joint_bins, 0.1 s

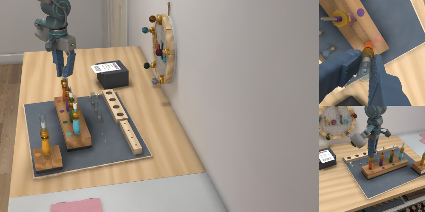R joints -42 35 106 0 39 -13, 432 357 168, 1 0 -100, -81 58 0, 16. Torso joints 249. Base. Camera 625 -1000 822, 11 86 -51, 99 -10 4

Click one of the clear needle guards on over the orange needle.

128 128 128 128 128 128 75 128 128 128 128
